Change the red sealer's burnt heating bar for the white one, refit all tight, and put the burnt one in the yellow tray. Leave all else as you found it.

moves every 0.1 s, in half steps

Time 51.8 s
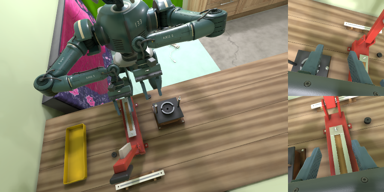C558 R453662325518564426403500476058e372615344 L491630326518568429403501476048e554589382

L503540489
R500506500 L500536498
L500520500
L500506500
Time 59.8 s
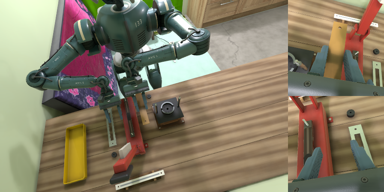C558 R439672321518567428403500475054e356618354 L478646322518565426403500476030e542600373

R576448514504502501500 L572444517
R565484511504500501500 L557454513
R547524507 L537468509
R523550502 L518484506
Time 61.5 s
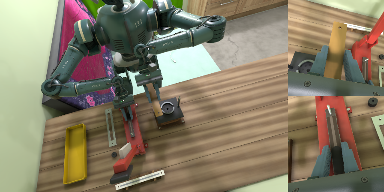C558 R453680324517569430403500476022e373624344 L491636326518565426403500476030e555595381

hold
hold
R500500500500500500491
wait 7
R500478500
R500456500
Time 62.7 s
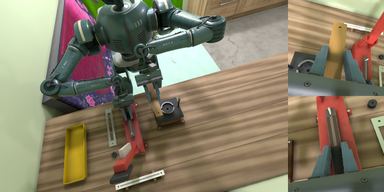C558 R453677324518569430403500476021e373623344 L491636326518565426403500476030e555595381

R498444499
R490444494
R466460480
R440480466
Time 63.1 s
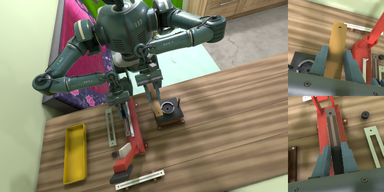C558 R450668322517569430403500476021e368617346 L491636326518565426403500476030e555595381

R423500457500500500500
R416514453 L500500500
R414520452e423494563
R412520454e435490562
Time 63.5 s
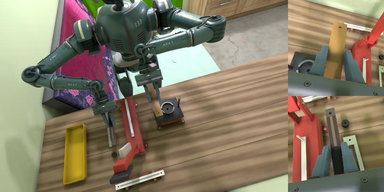C558 R430670310517569430403500476021e350616358 L491635326518565426403500476030e555595381

R414520453
R414520453
R414522453
R414520453
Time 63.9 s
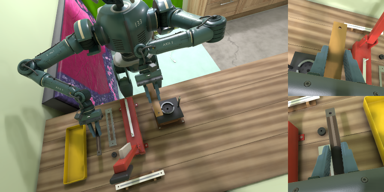C558 R412675300518569430403500476021e339615371 L491636326518565426403500476030e555595381

R414520452
R414520452
R414520453
R417520455
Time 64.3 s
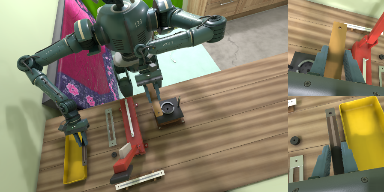C558 R395678290518569430403500476021e334615378 L491636326518565426403500476030e555595381

R419518456
R423516457500502502500
R440514468
R457510478
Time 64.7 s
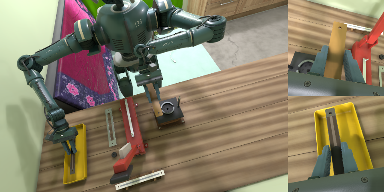C558 R379682281517569430403500476021e334615379 L491636326518565426403500476030e555595381

R476504487
hold
hold
hold
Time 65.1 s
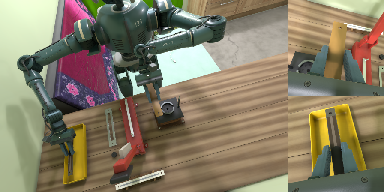C558 R376683280517569430403499476021e334615379 L491636326518565426403500476030e555595381

R507514502
R511528503500502500500
R509534502
R504534501
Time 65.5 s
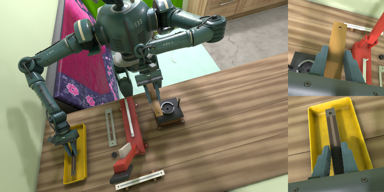C558 R378688280516569430403499477021e335616377 L491636326518565426403500476030e555595381

R500532502
R500528502
R500522500
R500518500
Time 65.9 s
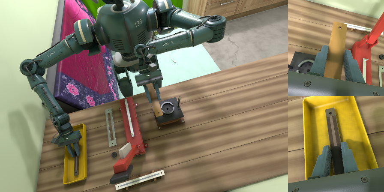C558 R378695280516569430403499477021e336618375 L491636326518565426403500476030e555595381

hold
hold
hold
R500500500500500500525
hold
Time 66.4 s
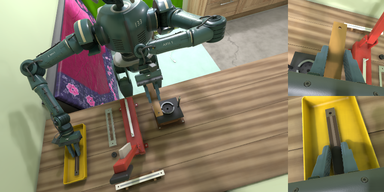C558 R378695280516569430403500477021e337619375 L491636326518565426403500476030e555595381

hold
hold
hold
hold
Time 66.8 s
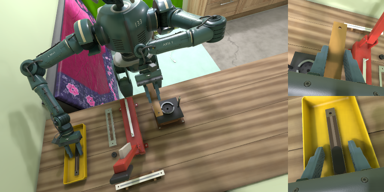C558 R378695280516569430403500477046e337619375 L491636326518565426403500476030e555595381

R500488500
R500466500
R498448500
R499438502500502500500
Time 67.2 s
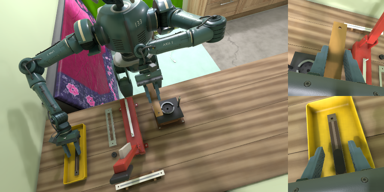C558 R378689280516569430403500477046e335617377 L491636326518565426403500476030e555595381

R500432508500508498500
R497428519500516498500
R493432531498524500500
R492438541498530500500
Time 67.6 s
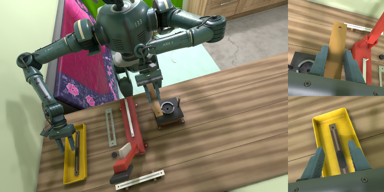C558 R377674285508569428401500488046e332614384 L491636326518565426403500476030e555595381

R489444548498536499500
R488450550498538499500
R490454550498538500500
R490454552498536500500
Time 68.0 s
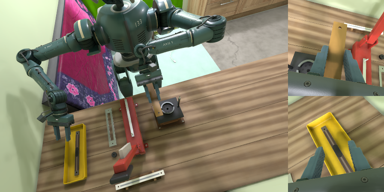C558 R375664294491568427401500512046e330613389 L491636326518565426403500476030e555595381

R490452552496536501500
R488454552498538500500
R490456552498538500500
R492456549499536502500
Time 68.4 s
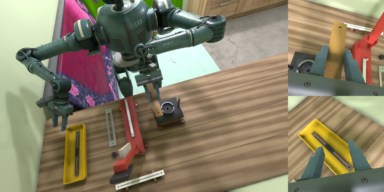C558 R372652307469566432409501542046e329612390 L491636326518565426403500476030e555595381

R492462543500530502500
R494472534500524500500
R497482521500516500500
hold
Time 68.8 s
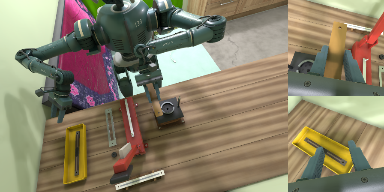C558 R371645315456565438419500558046e330612387 L491636326518565426403500476030e555595381

hold
hold
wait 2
R500502500
hold
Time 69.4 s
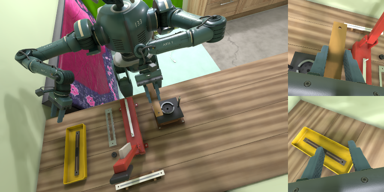C558 R371645315456566439419500559046e330612387 L491636326518565426403500476030e555595381

R500502498
hold
hold
B500500501
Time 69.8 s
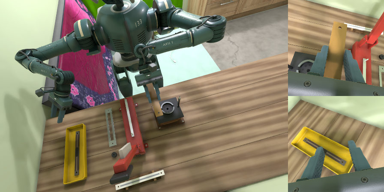C558 R371646315456566439419500558046e330612387 L491636326518565426403500476030e555595381

B500503508
B500509521
B501515537
B501520550
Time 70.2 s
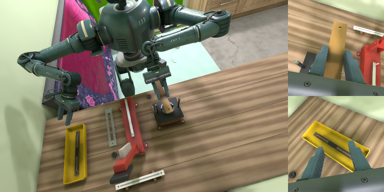C558 R382646311460566436415500553046e337612380 L501636329523565428405500470030e562595388

B500524560
B500527567
B500528570
B500528570
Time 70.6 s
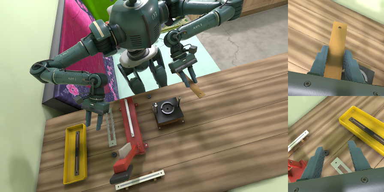C558 R426646302475566429406500533046e363612361 L538636346538565435414500450030e581595413

B500527566
B500524558
B500519548
B500514535
